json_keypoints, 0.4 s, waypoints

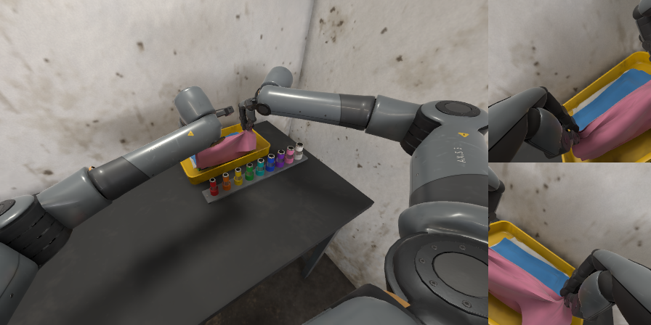R 687 -273 930, 4 6 -100, 99 15 5, 0, tips 13 42 121, 24 50 125, 6 58 122, -13 49 121. L 657 -89 924, 5 -3 -100, -99 -16 -4, 0, tips 18 -38 123, 24 -52 125, 6 -48 124, -13 -47 120. Base. Camera 127 -32 1311, 68 -28 -68, -38 -92 0
{"right": {"points": [681.8, -280.8, 1049.5, 676.8, -274.8, 929.3, 696.5, -271.8, 930.3], "thumb": [12.7, 42.4, 120.6], "index": [23.7, 49.7, 124.7], "middle": [5.6, 57.8, 122.1], "ring": [-12.7, 48.6, 120.8]}, "left": {"points": [651.6, -85.2, 1043.7, 647.3, -90.5, 923.5, 667.0, -87.4, 924.3], "thumb": [17.8, -38.2, 122.8], "index": [23.9, -52.3, 125.5], "middle": [5.6, -47.6, 124.5], "ring": [-12.6, -47.4, 120.4]}, "base": [0.0, 0.0, 0.000]}

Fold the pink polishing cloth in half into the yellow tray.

{"right": {"points": [706.2, -276.8, 1026.4, 703.5, -270.6, 906.2, 723.2, -267.5, 907.5], "thumb": [20.6, 66.9, 108.4], "index": [21.7, 28.5, 113.8], "middle": [5.6, 54.2, 121.2], "ring": [-12.8, 49.2, 120.4]}, "left": {"points": [675.6, -81.1, 1019.9, 673.7, -85.9, 899.6, 693.4, -82.7, 900.8], "thumb": [21.8, -70.2, 106.8], "index": [21.9, -28.2, 113.4], "middle": [5.6, -37.3, 118.6], "ring": [-12.8, -47.3, 120.4]}}
